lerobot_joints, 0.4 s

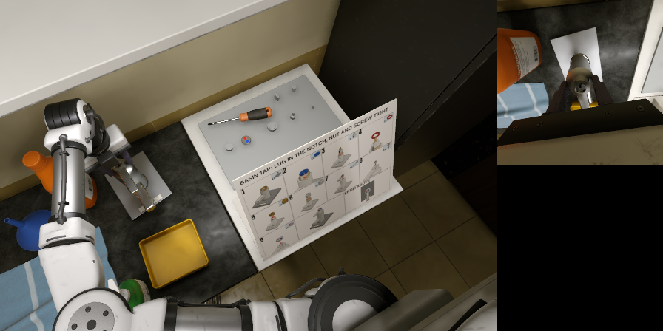R joints -68 106 97 83 -107 -85 -22, 762 252 153, 0 -1 -100, 14 -99 1, 44. Torso joints 683. Base. Camera 339 104 871, 34 -17 -92, -48 -88 -1
{"j1.pos": -67.6, "j2.pos": 105.8, "j3.pos": 97.0, "j4.pos": 83.2, "j5.pos": -107.1, "j6.pos": -85.1, "j7.pos": -22.0, "grip.pos": 40, "t1.pos": 682.6, "forward.pos": 0.0, "left.pos": 0.0, "turn_left.pos": 0.0}

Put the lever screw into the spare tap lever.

{"j1.pos": -67.3, "j2.pos": 107.9, "j3.pos": 94.6, "j4.pos": 83.0, "j5.pos": -109.7, "j6.pos": -87.9, "j7.pos": -24.1, "grip.pos": 40, "t1.pos": 683.0, "forward.pos": 0.0, "left.pos": 0.0, "turn_left.pos": 0.0}
